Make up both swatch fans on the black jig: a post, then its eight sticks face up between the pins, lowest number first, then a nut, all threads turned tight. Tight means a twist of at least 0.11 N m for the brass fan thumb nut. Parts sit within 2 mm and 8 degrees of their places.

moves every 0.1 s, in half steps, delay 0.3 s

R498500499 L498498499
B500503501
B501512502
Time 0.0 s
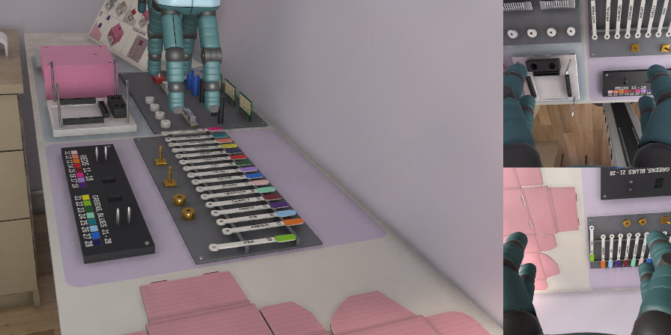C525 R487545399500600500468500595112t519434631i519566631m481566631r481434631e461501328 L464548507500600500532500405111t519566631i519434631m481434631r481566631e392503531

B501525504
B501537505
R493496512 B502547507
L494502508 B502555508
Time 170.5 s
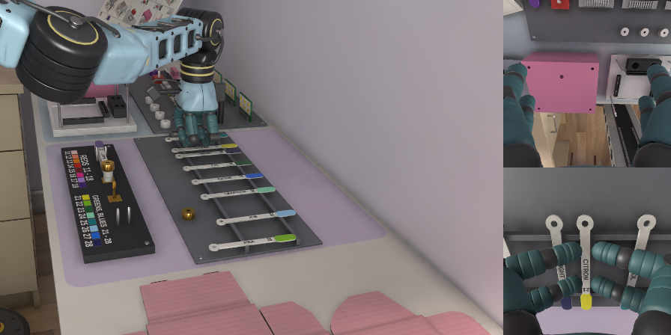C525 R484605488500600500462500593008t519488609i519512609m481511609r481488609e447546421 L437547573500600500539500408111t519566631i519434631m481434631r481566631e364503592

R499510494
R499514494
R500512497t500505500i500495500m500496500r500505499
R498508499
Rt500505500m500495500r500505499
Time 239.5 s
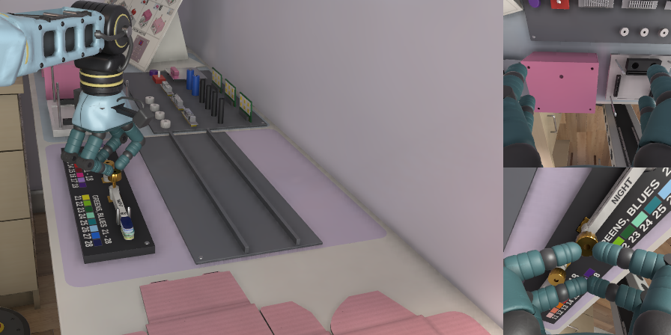C525 R454596439500600500448500415008t519488608i519512609m481505608r481494608e427533368 L438547572500600500539500408111t519566631i519434631m481434631r481566631e364503592

R497502500
R497504500
R499508502
R500508500
R498510499
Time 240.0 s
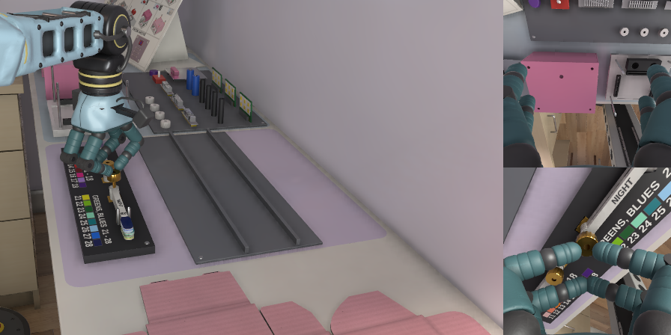C525 R454597439500600500449500414008t519488608i519512609m481505608r481494608e427533368 L438547572500600500539500408111t519566631i519434631m481434631r481566631e364503592

R498508499
R497508500
hold
hold
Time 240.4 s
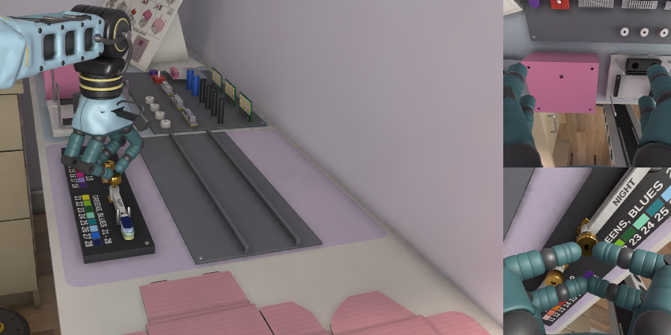C525 R454598439500600500449500414008t519488608i519512609m481505608r481494608e427533368 L438547572500600500539500408111t519566631i519434631m481434631r481566631e364503592

hold
R498500499
hold
hold
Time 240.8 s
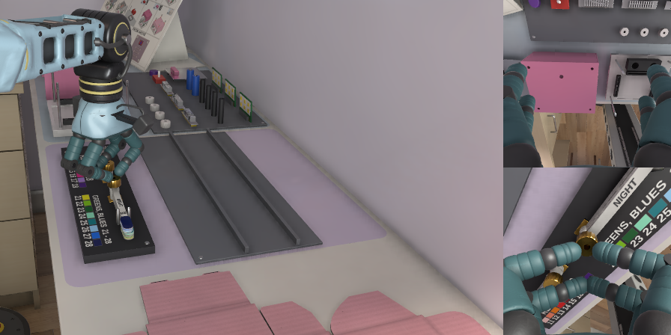C525 R454599439500600500449500414008t519488609i519512609m481505608r481494608e427534368 L438547572500600500539500408111t519566631i519434631m481434631r481566631e364503592

R499500502500512500500
R500500503500528500500
R505500507500554500500
R508500509500576500500
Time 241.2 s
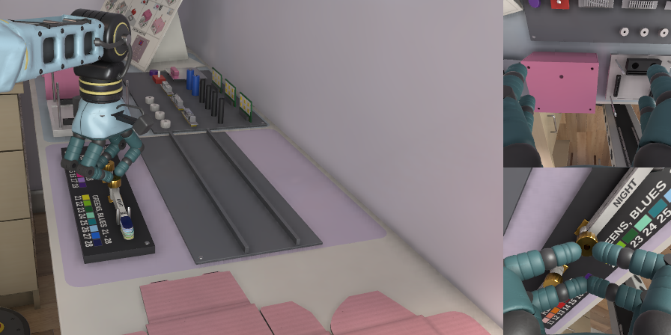C525 R454599439500600500448500415008t519488608i519512609m481505608r481494608e427534368 L438547572500600500539500408111t519566631i519434631m481434631r481566631e364503592

R510500510500596500500t500503499i500492495e512510514
R513500510500608500500
R515500507500616500500
R516500505500618500500
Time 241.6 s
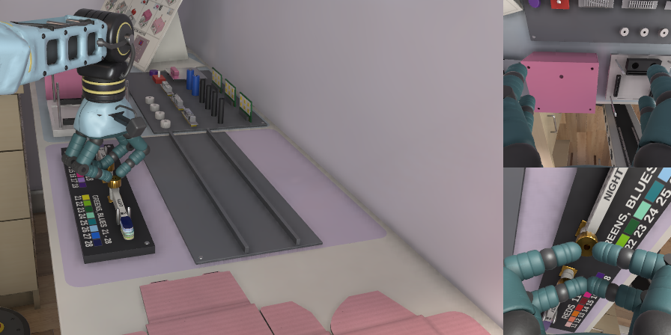C525 R456599440500600500422500438008t519488609i519512608m481505608r481494608e428535370 L438547572500600500539500408111t519566631i519434631m481434631r481566631e364503592

R517500501501620498500
R517500498501620498500
R517500495501622498500
R516500492500622500500
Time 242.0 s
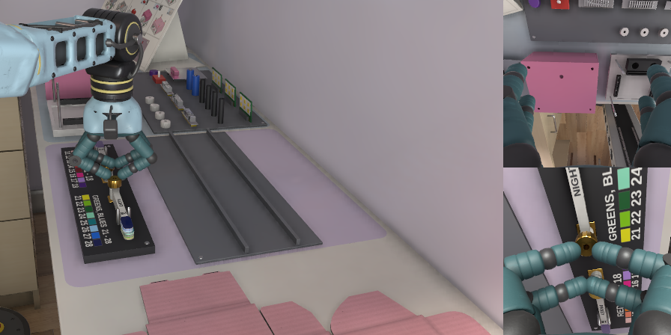C525 R458599441500600500400500496008t519487609i519512609m481505608r481494608e429537371 L438547572500600500539500408111t519566631i519434631m481434631r481566631e364503592

R516500490500622500500
R513502487500620500500
R510502485500620500500
R506502482500620500500
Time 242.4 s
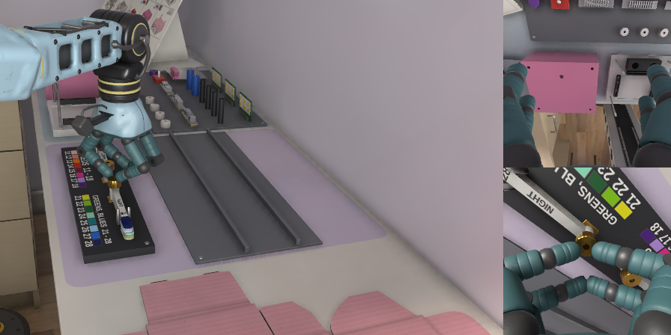C525 R461599441500600500419500558008t519487609i519512609m481505608r481494608e429538371 L438547572500600500539500408111t519566631i519434631m481434631r481566631e364503592

R505500481500622500500
R502500481501622498500
R499500479500622497500
R495500481500620497500
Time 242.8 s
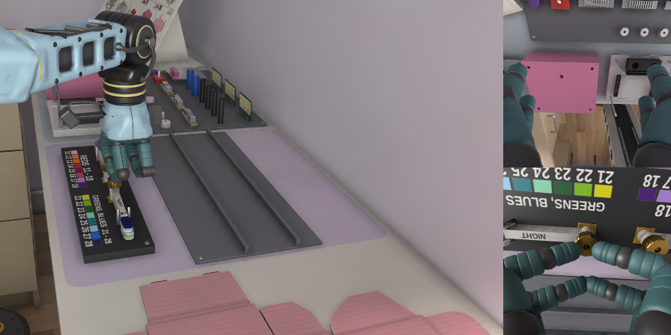C525 R463599438500600500479500598008t519487609i519512609m481505608r481494608e428538371 L438548573500600500539500408111t519566631i519434631m481434631r481566631e364503592

R492502481500620500500
R489502481500620500500
R485502483500622500500
R484502485501622498500
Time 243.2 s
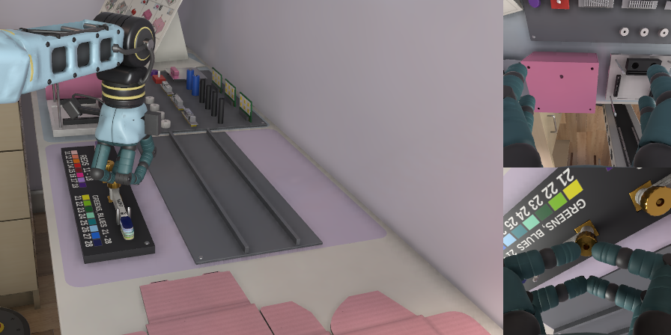C525 R463599435500600500535500594008t519487609i519512609m481505608r481494608e426537369 L438547572500600500539500408111t519566631i519434631m481434631r481566631e364503592

R481502488501622498500
R479502491501620498500
R479502494500620500500
R478502498500620500500e497492495
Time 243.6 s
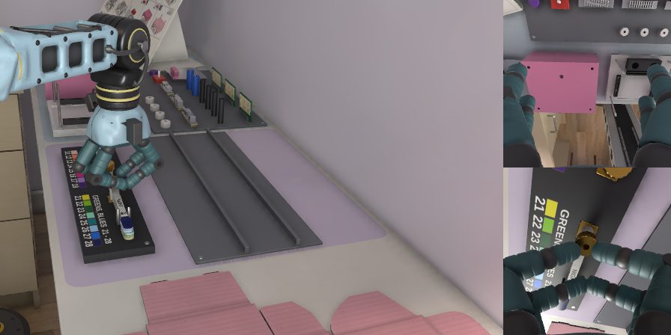C525 R461599433500600500585500553008t519487609i519512609m481505608r481494608e424535366 L438547572500600500539500408111t519566631i519434631m481434631r481566631e364503592

R479502501500620500500
R478502503500622500500
R479500507500622500500
R480500509500622500500
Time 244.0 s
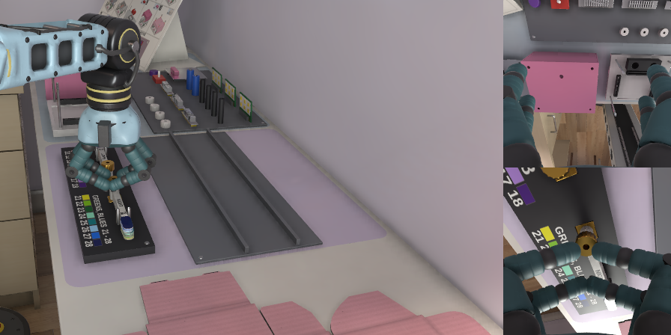C525 R458599432500600500600500490008t519487609i519512609m481505608r481494608e423534365 L438547572500600500539500408111t519566631i519434631m481434631r481566631e364503592

R483502512500620500500
R483502515500620500500
R486502517500620500500
R491502518500620500500
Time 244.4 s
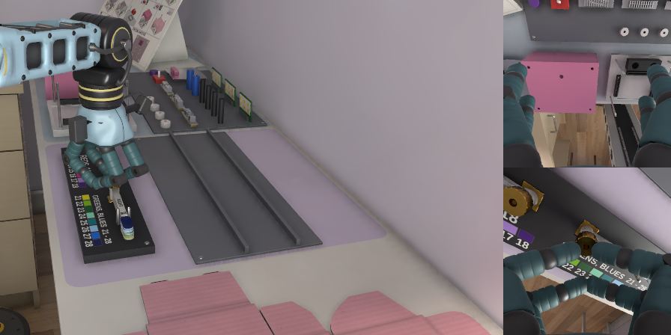C525 R455599433500600500573500431008t519487609i519512609m481505608r481494608e422534365 L438547572500600500539500408111t519566631i519434631m481434631r481566631e364503592

R494502518500614500500
R496502518500606500500
R498500516500586500500e494550521
R499500514500564500500e470592532
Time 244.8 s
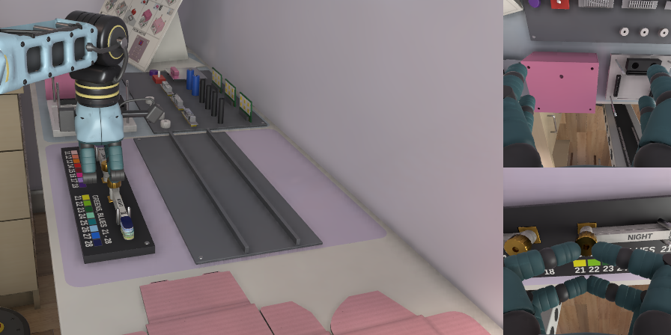C525 R454599436500600500517500401008t519487609i519512609m481505608r481494608e422538366 L438547572500600500539500408111t519566631i519434631m481434631r481566631e364503592

R498500506500540500500e464592533
R497502500500522500500
hold
hold
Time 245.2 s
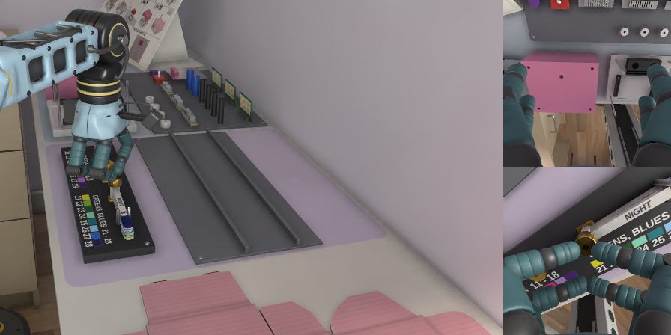C525 R454599438500600500477500403008t519487610i519511608m481505608r481494608e419548370 L438547572500600500539500408111t519566631i519434631m481434631r481566631e364503592

hold
hold
Ri500495497m500496498r500504498
Rt500501499i500498499m500499499r500501499
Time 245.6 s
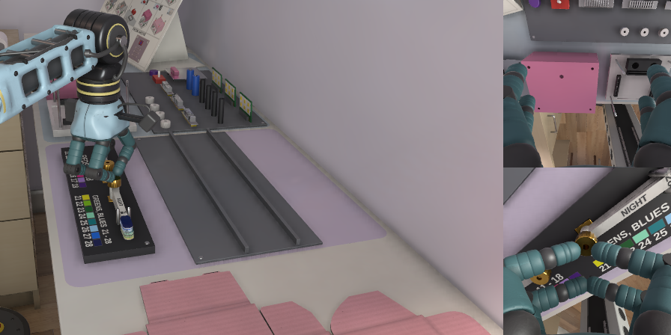C525 R454599438500600500473500404008t519487609i519511608m481505608r481494608e417552371 L438547573500600500539500408111t519566631i519434631m481434631r481566631e364503592

Rt500499500i500501500m500501500r500499500
Rt500496500i500503500m500503500r500497500
Rt500494500i500506500m500505499r500495499
R498500499500500500500t500492500i500508500m500510500r500491500
